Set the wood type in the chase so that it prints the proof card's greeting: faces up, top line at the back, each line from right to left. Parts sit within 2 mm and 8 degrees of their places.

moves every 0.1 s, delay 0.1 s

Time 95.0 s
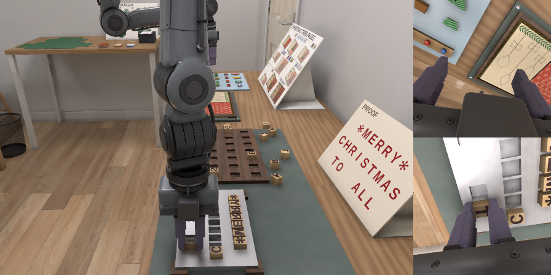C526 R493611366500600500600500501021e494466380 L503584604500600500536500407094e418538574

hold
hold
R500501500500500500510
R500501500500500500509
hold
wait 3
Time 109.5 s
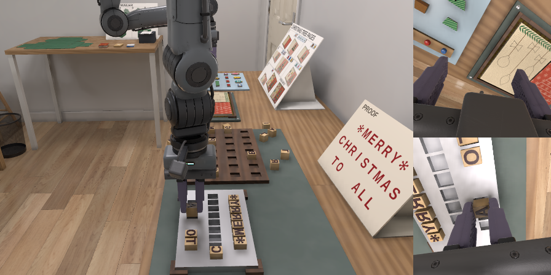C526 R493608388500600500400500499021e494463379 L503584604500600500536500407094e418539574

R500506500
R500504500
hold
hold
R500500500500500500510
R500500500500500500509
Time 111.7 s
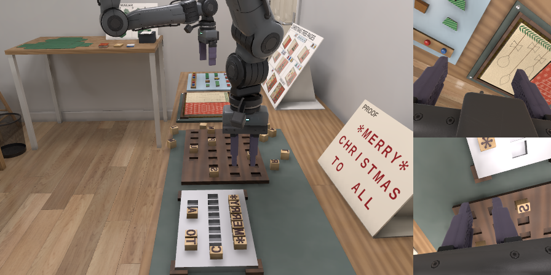C526 R524599421500600500400500509030e499469382 L503584604500600500536500407094e418539574

R545505548500504500500e523539527
R544507547500504500500
R538509542500503500500
R530512533500503500500
R521514521
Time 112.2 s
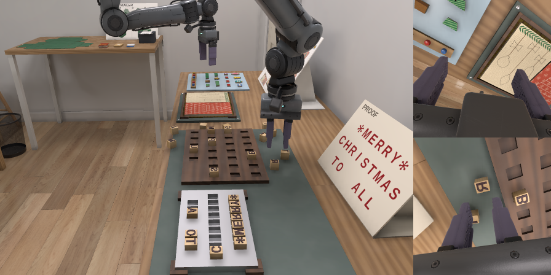C526 R548602446500600501401500516030e510490397 L503584604500600500536500407094e418538574

R510514511
R503510504
R501505500
hold
hold
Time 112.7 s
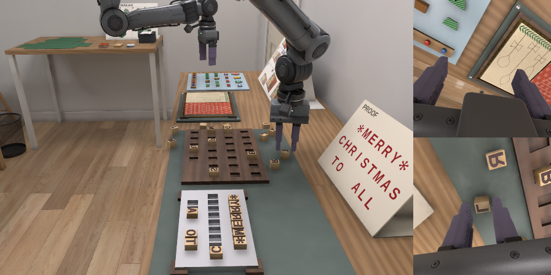C526 R554608452500600500402500518030e514497405 L503584604500600500536500407094e418538574

R499500500
hold
R500501500
R500506500
R500511500
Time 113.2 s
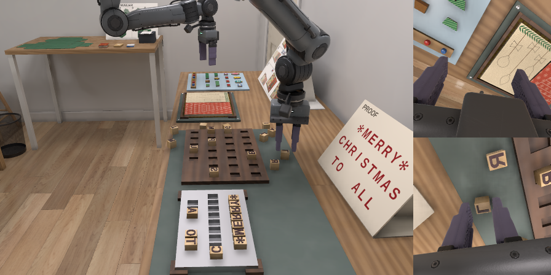C526 R554608452500600500402500518030e514497405 L503584604500600500536500407094e418538574

R500511500
R500507500500500500482
hold
hold
hold
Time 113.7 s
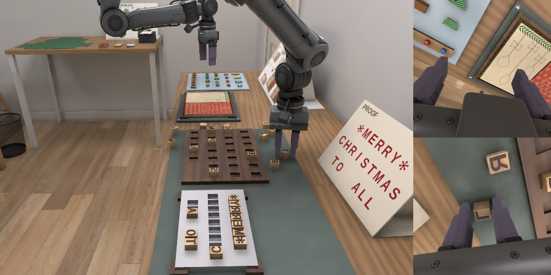C526 R554612452500600500402500518023e513499406 L503584604500600500536500407094e418538574

hold
hold
R500498500
R500489500
R500478499500499500500
R498476496500495500500
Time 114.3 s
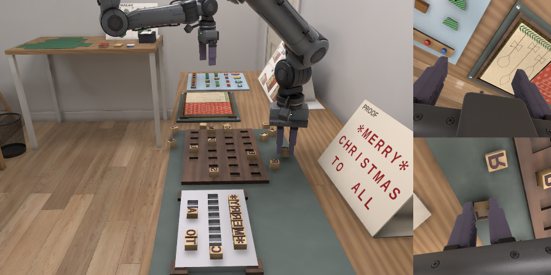C526 R554609452500600500402500518021e513498405 L503584604500600500536500407094e418538574

R493479493500488501500
R484485486500476501500
R477489478500465500500
R471492472500456500500
R469493470500451500500
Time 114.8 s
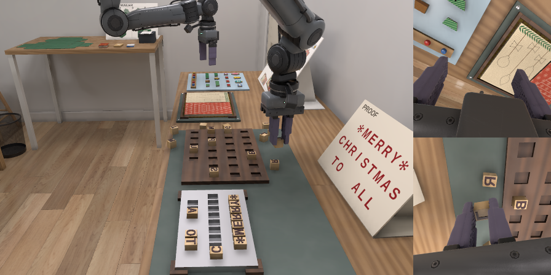C526 R546599444500600500403500474021e511488396 L503584604500600500536500407094e418538573

R468495470500450500500
R468497470500450500500
R468498470500450500500
R468498469500449500500
R468499469500449500500
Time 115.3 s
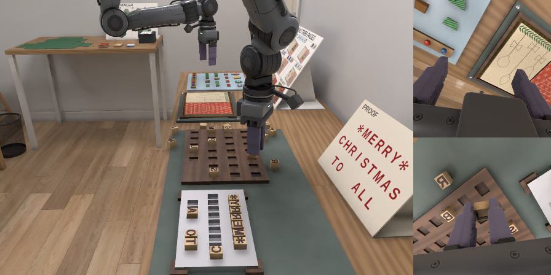C526 R528597428500600500465500406021e503473385 L503584604500600500536500407094e418538573

R468500470500449500500
R469500470500449500500
R468501469501449500500
R468502469500450501500
R469503470500450500500
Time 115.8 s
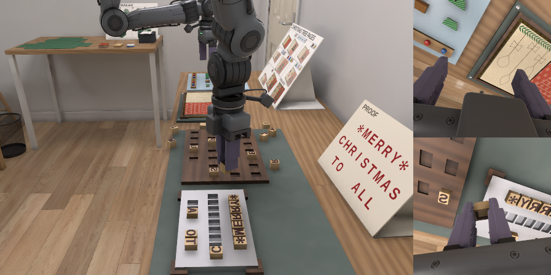C526 R510597411500600500558500418021e497461380 L503584604500600500536500407094e418538573

R469505471500450500500
R470507471500453500500
R476508476500461500500
R482509483500471500500
R489510490500482500500
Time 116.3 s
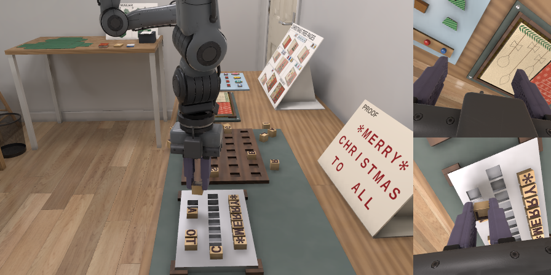C526 R495601396500600500599500488021e494457379 L503584604500600500536500407094e418538574

R495509495500491500500
R498506498
R499502500500499500500
R500500500
hold
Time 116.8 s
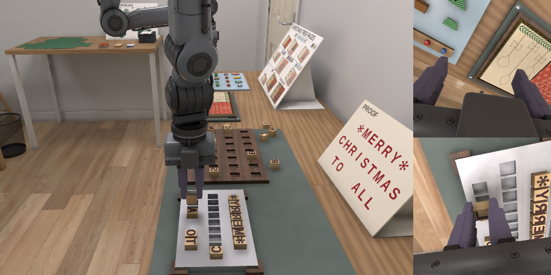C526 R493604394500600500600500501021e494460379 L503584604500600500536500407094e418538574

R501501500
R500507500
R500513500
R500513501
R500510500
R500507500
